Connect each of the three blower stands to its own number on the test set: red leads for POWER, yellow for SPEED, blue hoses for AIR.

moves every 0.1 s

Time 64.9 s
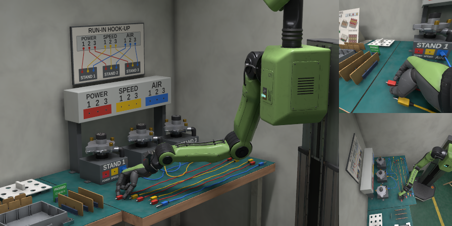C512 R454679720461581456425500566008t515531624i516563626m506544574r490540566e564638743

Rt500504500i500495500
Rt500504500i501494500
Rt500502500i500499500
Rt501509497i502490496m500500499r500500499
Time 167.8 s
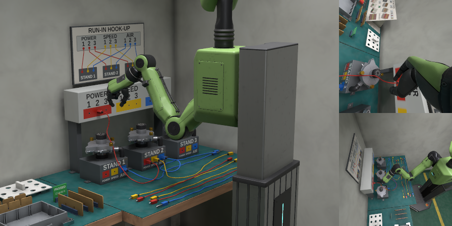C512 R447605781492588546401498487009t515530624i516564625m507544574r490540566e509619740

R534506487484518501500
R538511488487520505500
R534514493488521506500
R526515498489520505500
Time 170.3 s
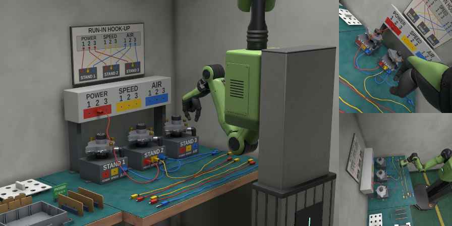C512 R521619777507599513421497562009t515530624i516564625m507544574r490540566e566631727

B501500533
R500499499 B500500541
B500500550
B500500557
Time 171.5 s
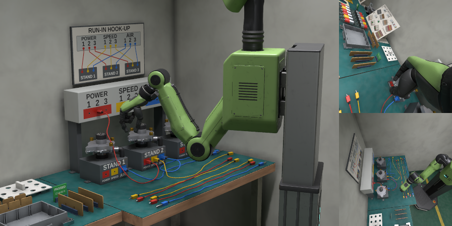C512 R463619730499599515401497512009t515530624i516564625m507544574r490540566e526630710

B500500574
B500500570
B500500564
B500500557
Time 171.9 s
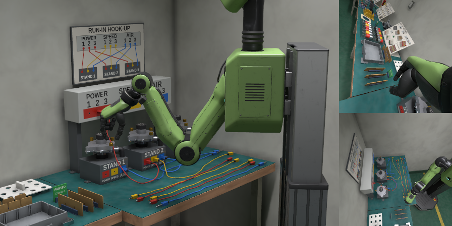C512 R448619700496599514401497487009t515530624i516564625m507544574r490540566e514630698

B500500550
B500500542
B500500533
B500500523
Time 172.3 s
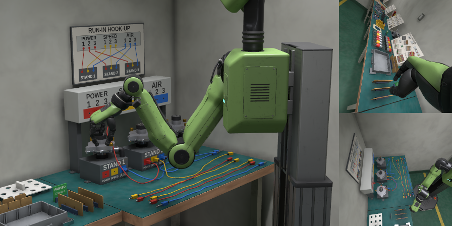C512 R443619684494599514403497475009t515530624i516564625m507544574r490540566e509630689

R501500501 B500500513
hold
hold
R503504504500501500500 B500500500
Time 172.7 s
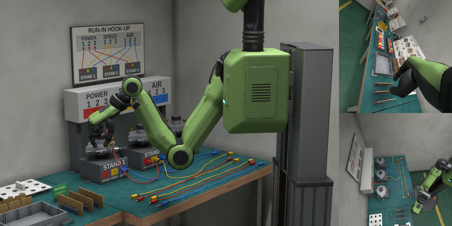C512 R442619680493599514404497472009t515530624i516564625m507544574r490540566e508630688

R507508508500503500500
R511512512498508500500
R514515516496513501500
R516518518493517502500
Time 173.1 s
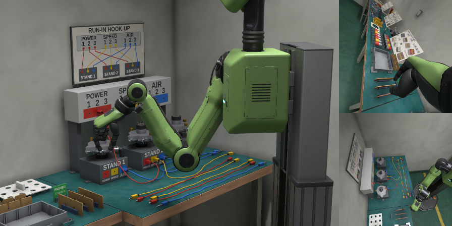C512 R446624685494599512401496484009t515530624i516564625m507544574r490540566e515634693

R517519519491520504500
R518520520490521506500
R519521521489521507500
R519522522489520508500
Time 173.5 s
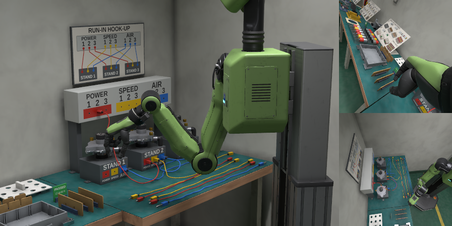C512 R454633693488599499402489516009t515530624i516564625m507544574r490540566e532640706

R519522522489518508500
R520522521490516508500
R519522520490514507500
R518521519489512507500
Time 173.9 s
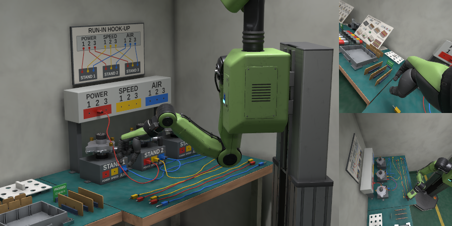C512 R462643702475596487411483542009t515530624i516564625m507544574r490540566e555638724

R517521519489510506500
R517521518489508505500
R517521517488507503500
R517522517487506502500
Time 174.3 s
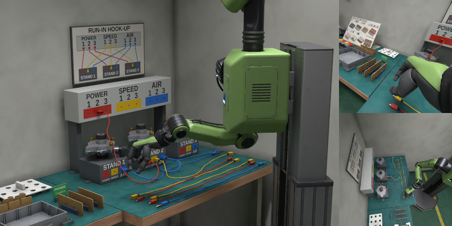C512 R469652710467591474418486556009t515530624i516564625m507544574r490540566e570625743

R516523518486505501500
R518527520486505498500
R519530521488504496500
R517530518493503496500
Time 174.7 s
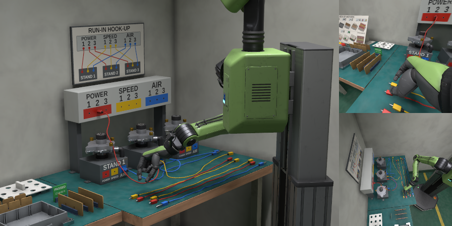C512 R477663718467585459422500563009t515530624i516564625m507544574r490540566e575608758

R513527514497501496500
R509522509
R505515504
R502508501
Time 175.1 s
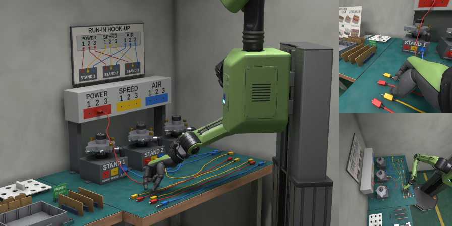C512 R481673722469585457423504564009t515530624i516564625m507544574r490540566e579608757

hold
R500500500500501500500
hold
R499499499
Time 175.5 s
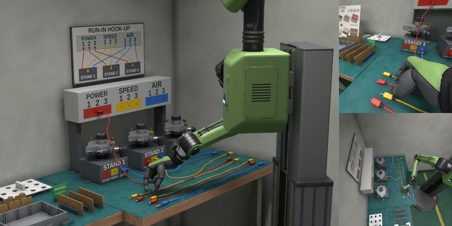C512 R481674722469585457423504564009t515530624i516564625m507544574r490540566e579609757

R497499497499499502500
R494499495497499504500
R490500493492498507500
R487503491488497511500
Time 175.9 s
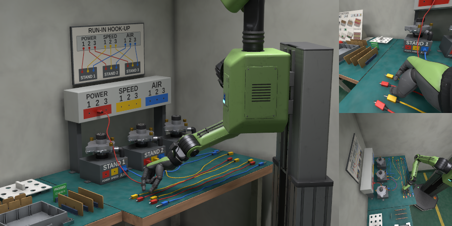C512 R478673720465580451422504563009t515530624i516564625m507544574r490540566e579610755

R488510491489498512500
R491515492492500510500
R494514494496501506500
R497510496
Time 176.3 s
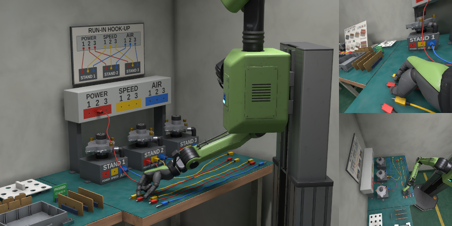C512 R474678716455568442421500561009t515530624i516564625m507544574r490540566e581619746

R499505498
R500502500
Ri499501500
hold
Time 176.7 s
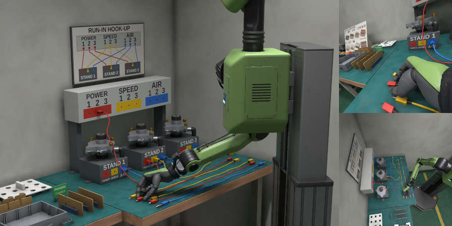C512 R473679716454567442421500562009t515530624i516563625m507544574r490540566e581620744

Rt500503500i500497500
Rt500504500i500496500
Rt500504500
Rt500504500i500496500
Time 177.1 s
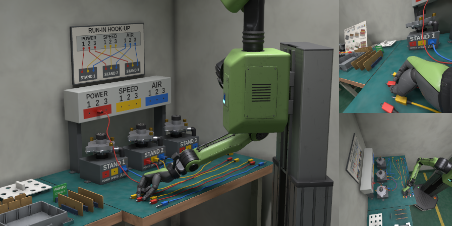C512 R473679716454568442421500562004t515533624i516560625m507544574r490540566e581620744

R500500500500500500500t500504500i501496500
Rt500504499i501496499
Rt501514495i502486495m500500498r500500498
Rt502523491i504478490m500500497r500500497
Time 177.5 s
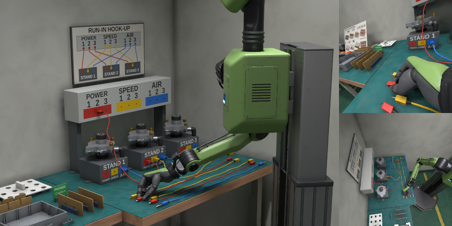C512 R473680716455568442421500562001t515535624i516558625m507544573r490541565e581620745

Rt501518494i503483493m500500497r500500497
Rt501513496i502487495m500500497r500500497
R500499500i502487496m500500497r500500497
R501494501m500500497r500500497
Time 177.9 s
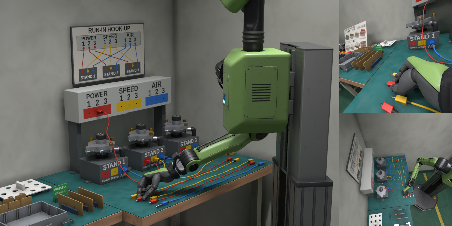C512 R473679716454568442421500562001t515535624i516558625m507544570r490541561e581620745

R501488502499499499500m500500497r500500497
R502480504499498497500
R503474505498499495500m500500497r500501497
R502474504495505492500
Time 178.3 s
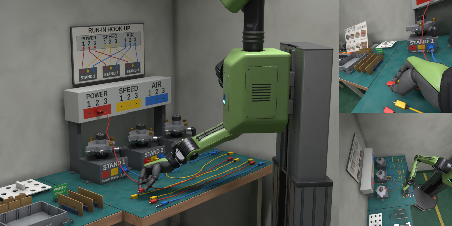C512 R475670718459568440421507561001t515535624i516558626m507544566r490541557e579611755

R502476504492512490500t501516495i503484494m500500497
R503478504491519489500t502519493i504481492m500500497r500501499
R505479504490523490500t502522492i504479491m500501498
R505480505490525493500t503524491i503476489r500501499
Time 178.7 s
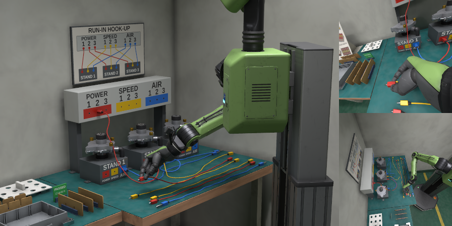C512 R476660720452567443445527579001t514536624i517557626m507545563r490542556e573600764

R505480506490525495500t504526489i502474487
R506481506490525497500t506528488i505473487
R507482506491525499500
R506482507493522500500
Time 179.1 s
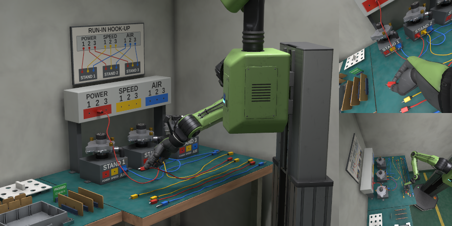C512 R478652723435562456479541589000t514536624i517557626m507545563r490543556e570597767

R505484507495517501500
R504490506497511501500
R502494504499507500500t506524490i504476489
Rt505516494i502484493r500501500
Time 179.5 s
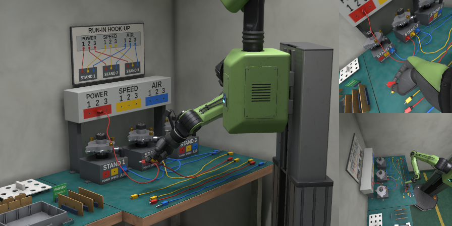C512 R479647726428560464492544589001t515536624i516557625m507545563r490543556e568594768

Rt504513496i502488495
hold
R500500500500500500500t502513496
hold
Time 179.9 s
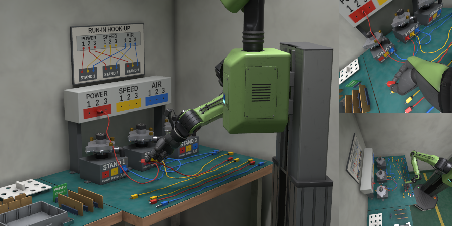C512 R479647726428560464492544589002t516535624i516558625m507545563r490544556e568594768

hold
B500500499
B500500491
B500500474
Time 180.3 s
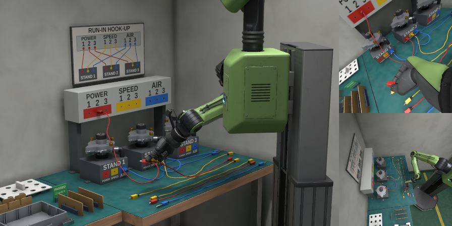C512 R480647728428560466494544590002t516535624i516558625m507545563r490544556e569594768

B500500456
B500500446
R501499501 B500500444
B500500451
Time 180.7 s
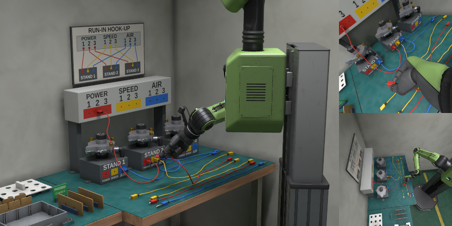C512 R494647742423560478508544589002t516535624i516558625m507545563r490544556e586594768

B500500466
R499500499 B500500484
hold
R499500499
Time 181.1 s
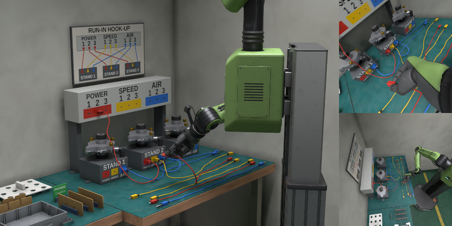C512 R498647746422560481512544589002t516535624i516558625m507545563r490544556e594594767

hold
hold
hold
R497499500501498501500
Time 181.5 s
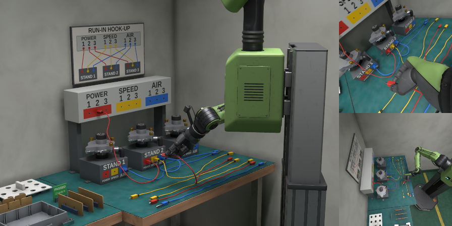C512 R498647746422560481512544589002t516535624i516558625m507545563r490544556e594594767

R492497500501497502500
R482496500499501506500
R473495499496505510500
R466497499493511511500t502515495i502486495
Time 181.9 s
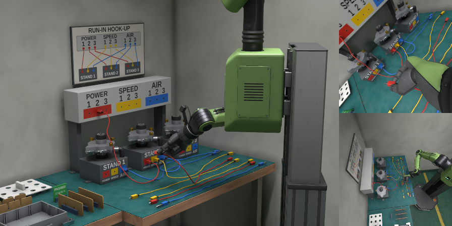C512 R489645745416551482511548587002t516535624i517558625m507545563r490544556e594604761

R461501499489515510500
R457510498486518508500t502518494i502484494
R453519499482519506500t502515495i502486495
R453528500481520503500t501514495
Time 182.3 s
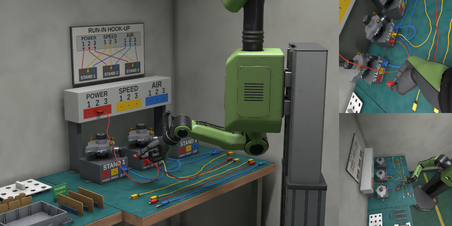C512 R469651745408539496526569568001t516536624i516558625m507545563r490544556e579632736

R456536502481519501500t502517494i503483494
R459540507484516500500t501519493i503479492
R462539511488513499500t502522491i504477490
R468530516493508499500t502525489i505474488
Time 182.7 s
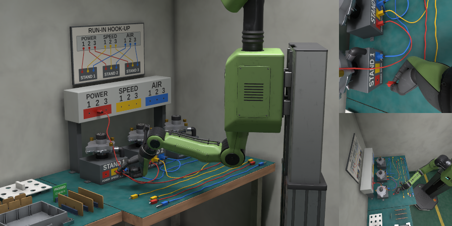C512 R450668748409540508539581544001t515536624i516558626m507545563r490544556e557639723

R474520519498504499500t503528488i506472486
R482511517
R488504513501501500500
R495501508t503526489i505474488
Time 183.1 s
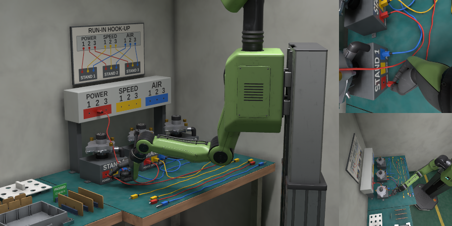C512 R443672754409540510541581542000t515536624i516557625m507545563r490544556e547638724

Rt501518494i503482493m500500499
Rt501513496i502486495
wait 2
Rm500500501
hold
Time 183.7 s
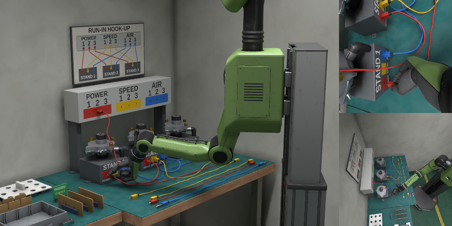C512 R443672755409540511541581543001t515535624i516558626m507545563r490544556e547638724

hold
R501499501
hold
R500500500
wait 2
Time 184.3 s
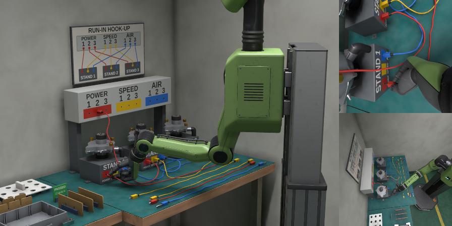C512 R443672755409540511541581543001t515535624i516558626m507545563r490544556e547637724

R500500500
R499501501
R498501502501499500500
R497500503
R496499504
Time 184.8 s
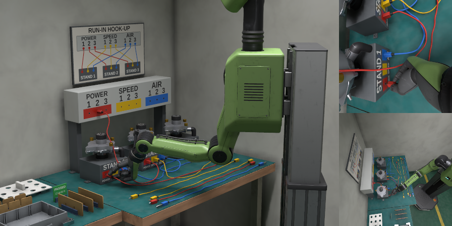C512 R442672756409540511541580544001t515535624i516558626m507545563r490544556e546637724

R496499503
R497499502500500500500t503517494i503483493
Rt503520493i503480492
Rt504522492i504478491
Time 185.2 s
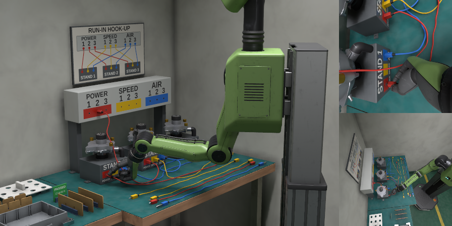C512 R442672757409541511541580544001t513536624i516558626m507545563r490544556e546637725

Rt504525490i505475489
R496498502499501499500t506534483i507466481r500499500
R493496503498503497500t507540477i509460475
R490495503497504496500
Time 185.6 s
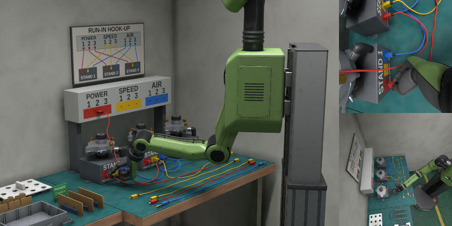C512 R441672757411543512544579542000t512538623i516558626m507545563r490543556e543637725

R489494503497504496500
R488493504497504496500t510537479i509458474
R488493504498504497500
R489495504498502498500
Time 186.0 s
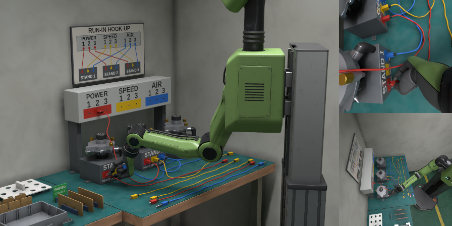C512 R440671758415550516552578536000t508544621i516563626m507545563r490543556e537635724

R491495504t512530482i509454473
R491496504500500501500
R490497503
R490498502
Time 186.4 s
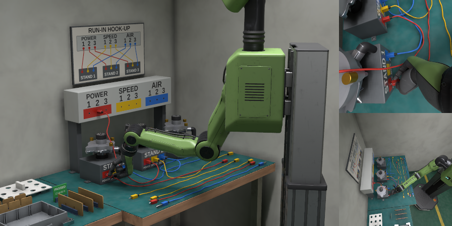C512 R439671758417552517555577533000t505548619i516565627m507545563r490543556e535634724

R490497503
R492498502501498503500
R496500501502497504500
R499501499502497504500t514526485
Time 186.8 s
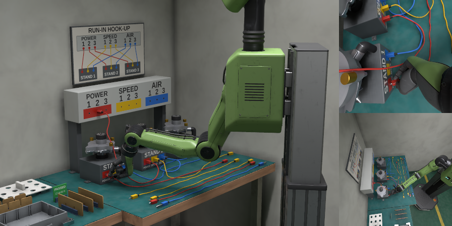C512 R439671758415551516553577535000t505549618i516565627m507545563r490543556e536634724

R500501498502497504500
R500501497502497504500
hold
R498499499
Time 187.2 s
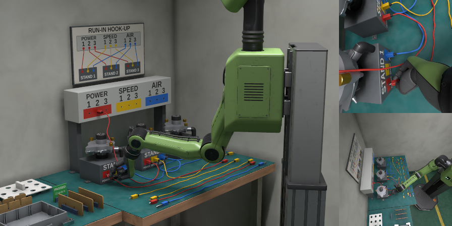C512 R440672758413547514549579538000t506548619i516565627m507545563r490543556e540635724

hold
hold
hold
R497498498
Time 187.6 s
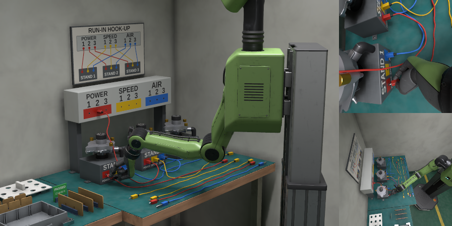C512 R440672758413547514549579538000t506548619i516565627m507545563r490543556e540635724

hold
R500498496t512522489i507457478
R507500492t515516494i505466484m500500499r500501500
R515495487500499500500t518508500i501491496m500500498r500501499
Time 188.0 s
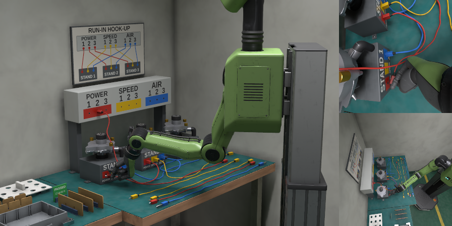C512 R441671756413547514548579538000t509557615i521529611m507546563r490543556e541636724

R520489482500497500500t507494505i497514510
R521484481504491499500t506482508i495524512m500498502r500499502
R519481482509483499500t506487507i496517510m499497512r500496511
R516480486513479499500t505488505i497513507r500497511
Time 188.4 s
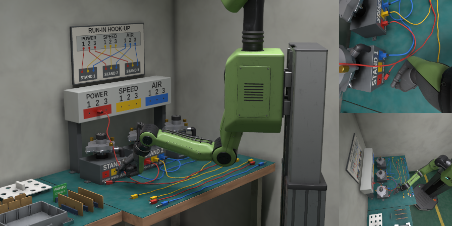C512 R450665748412547505543576550000t509551620i519539620m507544566r490541559e552639723

R513481488514477498500t506490505
R511482488515477498500t507491504i498511504
R509483488515478499500t507494503i499509503
R505489492510486499500t506494503i499509503
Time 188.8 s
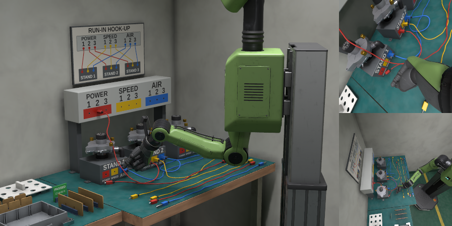C512 R455657742415550486522560577000t507549621i518542622m506543574r490540566e561639726

hold
Ri500509503
R500500500500500500500
hold
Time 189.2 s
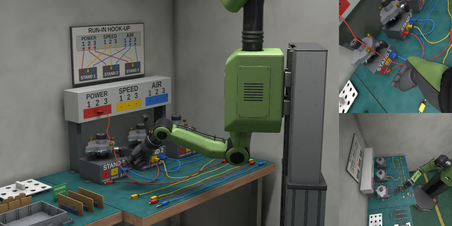C512 R456656741416551484519557580000t508548622i519543623m506543574r490540566e562639726

Rt505495502
Ri500508503
hold
hold
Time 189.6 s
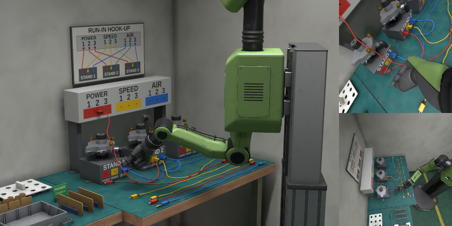C512 R456656741416551484519557580000t508547622i519544623m506543574r490540566e562639726

hold
Rt504495502i501507503
hold
Rt503495501
hold
Rt503496501
Rt503498501i501504501
Rt503499501i501503501m500500499r500500499
Rr500500498
Ri501505502
Rt502498501
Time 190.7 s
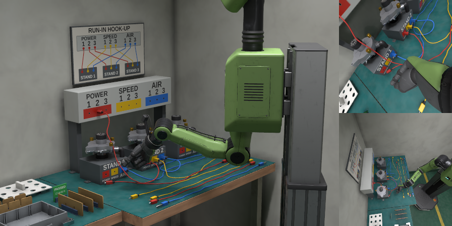C512 R456656741416551484519557580000t509546622i521546624m506543573r490540565e562639726

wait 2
Rt502499500i500501500
Rt502501500i500499500m500500498r500500499
Rm501500497r500500498
R501499498i501499500
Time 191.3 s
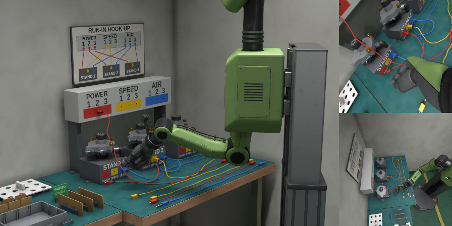C512 R456656741416551484519557580000t510546622i521548625m506543571r490540563e562639726

R505497495501498499500t502496501i500503501m500500501r500500501
R509495492503495499500t502490501i500509502m500500503r500500503
R512494490506491498500t502487501i499513502m500500504r500500503
R512493489509487496500i498511501
